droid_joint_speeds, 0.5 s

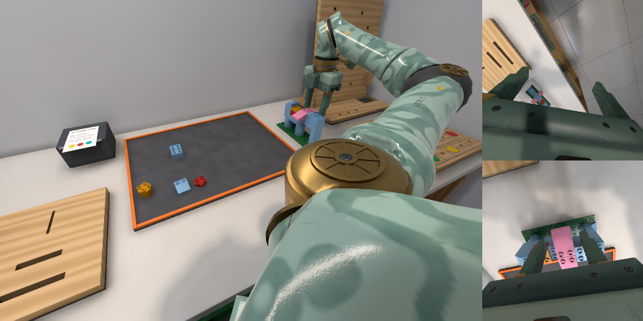R joints 104 127 -74 79 -133 126 45, 158 -737 104, -1 -1 -100, -68 73 0, 58. L joints 151 29 -100 98 163 -116 106, 511 110 236, 1 0 -100, 0 100 0, 110. Torso joints 112. Base. Head -73 39. Camera 207 -82 389, 23 -74 -64, -96 -29 0

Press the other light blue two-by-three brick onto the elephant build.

[-0.25, -0.12, 0.36, 0.27, 0.03, 0.22, -0.29, 0.47, -0.01, 0.00, 0.00, 0.00, -0.01, 0.00, 0.00, 0.00, 0.002, 0.000, 0.000, 0.000, 0.00, 0.00]
